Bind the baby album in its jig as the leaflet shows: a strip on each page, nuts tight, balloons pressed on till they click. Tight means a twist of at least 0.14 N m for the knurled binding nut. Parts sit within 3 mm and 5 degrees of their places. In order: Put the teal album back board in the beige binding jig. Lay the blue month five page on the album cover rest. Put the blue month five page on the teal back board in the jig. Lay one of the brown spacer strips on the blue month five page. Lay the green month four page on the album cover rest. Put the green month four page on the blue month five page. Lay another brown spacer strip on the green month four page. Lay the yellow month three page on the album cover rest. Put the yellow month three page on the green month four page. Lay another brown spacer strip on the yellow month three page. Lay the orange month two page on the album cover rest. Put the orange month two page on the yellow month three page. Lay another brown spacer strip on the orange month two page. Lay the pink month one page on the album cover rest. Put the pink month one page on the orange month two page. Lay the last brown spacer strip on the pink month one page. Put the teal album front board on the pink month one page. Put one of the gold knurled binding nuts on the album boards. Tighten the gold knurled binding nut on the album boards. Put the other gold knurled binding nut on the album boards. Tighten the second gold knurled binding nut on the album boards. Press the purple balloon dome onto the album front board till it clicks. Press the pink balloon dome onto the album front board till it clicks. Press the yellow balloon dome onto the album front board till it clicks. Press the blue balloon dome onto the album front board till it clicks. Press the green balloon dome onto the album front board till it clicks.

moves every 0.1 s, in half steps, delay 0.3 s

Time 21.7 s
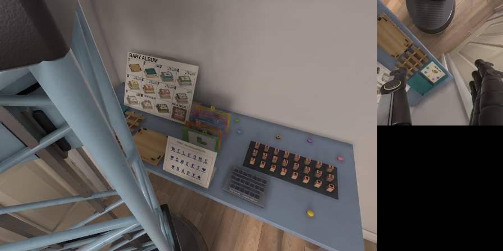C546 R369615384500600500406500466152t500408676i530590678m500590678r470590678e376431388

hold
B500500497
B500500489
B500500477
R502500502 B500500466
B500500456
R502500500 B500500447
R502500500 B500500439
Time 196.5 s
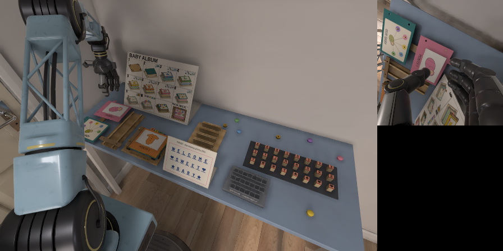C546 R382656471496598481486518597051t500460676i530535679m500535678r470535678e415534384

R502508474515406506500t500488500i500512500m500512500r500512500
R505506476513406506500t500488500i500511500m500512500r500512500
R505506480507404505500t500487500i500511500m500511500r500512500
R508506485504404503500t500487500i500511500m500511500r500511500
R510506489502404502500t500487500i500512500m500511500r500511500
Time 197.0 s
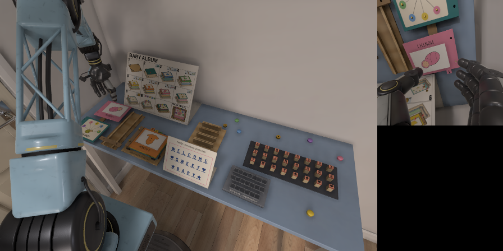C546 R382658464501600497414502551087t500443676i530553679m500553678r470553678e423524379

R508504489500406500500t500488499i500512499m500512499r500511499
R510504489498406500500t500488499i500512499m500512499r500512499
R508506489498406500500t500489500i500511499m500512500r500512500
R509506491500406502500t500489500i500511500m500511500r500511500
R507504493500418502500t500490501i500509501m500509501r500509501
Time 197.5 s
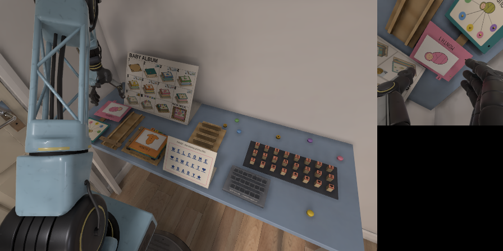C546 R384660460500600501407500464122t500425676i530571679m500570678r470570678e435525380

R505504493500438500500t500495501i500511500m500506501r500506501
R503504494500462500500t500498501m500507500r500507500
R500500498500484500500t500496499
R502498500
Rr500501500
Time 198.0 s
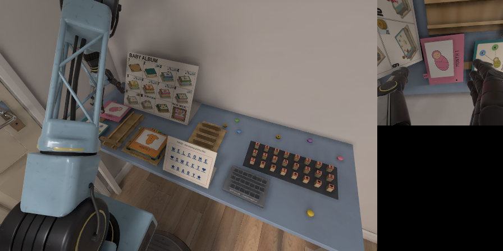C546 R386661458500600500454500411152t500411677i530588678m500587679r470586679e444527381

hold
R489508505498500500500t500501500i500498500m500498500r500499500
R472524512498496500500
R457540516498494502500i500499500m500499500
R453546518498492502500
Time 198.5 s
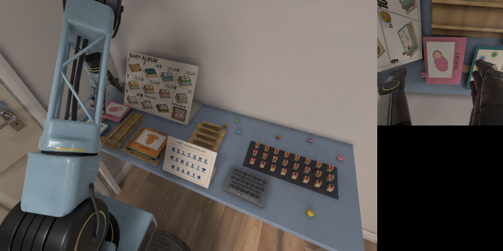C546 R386661458500600500457500410152t500407675i530591678m500591678r470591678e444528382

R462542515
R479536507500496500500
R494530501
R500526500
R500522500
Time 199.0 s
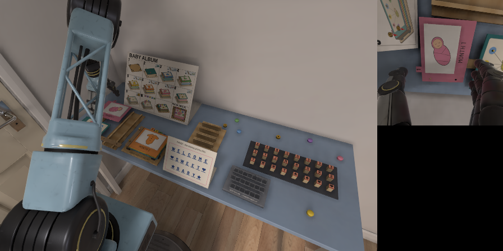C546 R376672462499600498462498407152t500409676i530589678m500589678r470589678e438540389

hold
hold
hold
R500500500
Rt500504500i500496500m500497500r500497500
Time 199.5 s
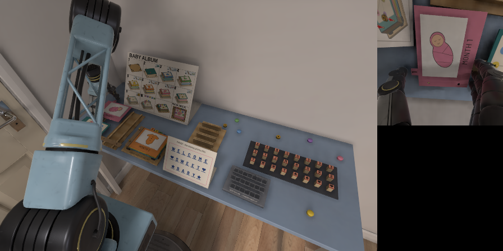C546 R375677462499600498463498407152t500409676i530589678m500589678r470589678e437542390

Rt500507500i500493500m500493500r500493500
Rt500510500i500490500m500490500r500491500
Ri500496500m500495500r500495500
Rt500498500i500501500m500501500r500496500
Rt500501501i500499500m500499500r500500501
Rt500504502i500496501m500497501r500499500
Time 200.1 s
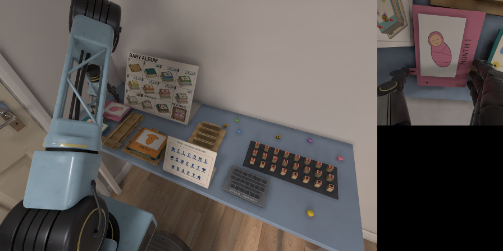C546 R375677462499600498463498407143t500415676i530582678m500581678r470581678e437542390

Rt500506502
Rt500506502m500497501r500497501
Ri500496501r500497501
hold
hold
R501474496
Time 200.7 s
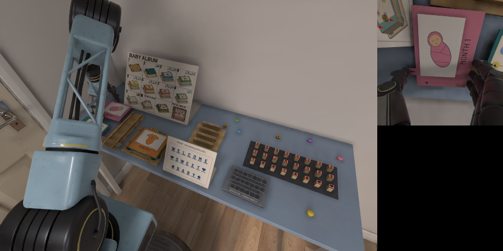C546 R375677462499600498463498407143t500415676i530581678m500581678r470581679e437542390

R500450488
R507446467
R520460446
R537470424
R553478406498502502500
R572488401498504500500
R584496405498504500500
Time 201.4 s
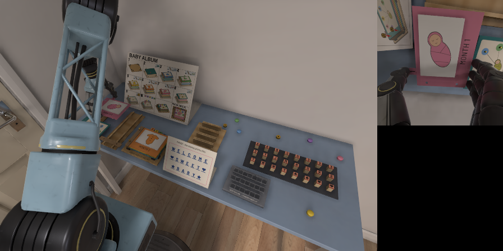C546 R378666454499600499463498407143t500415676i530581678m500581678r470581679e442528382

R586498405498504500500
R587500407498506502500
R591500412
R594502418498504500500
R599504425
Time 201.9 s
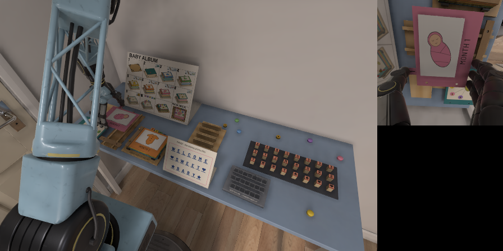C546 R398664428499600499460499408143t500415676i530581678m500581678r470581679e454511366

R604506432
R607508440
R602510449
R578508464
R552504477
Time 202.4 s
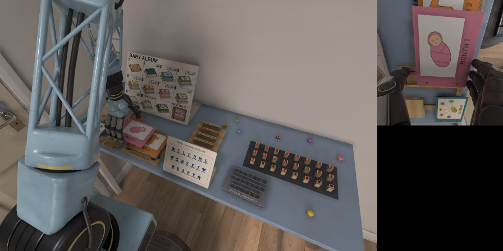C546 R425665408499600499457499410143t500415676i530581678m500581678r470581679e466502352

R528502486
R515502492
R506502497
hold
hold
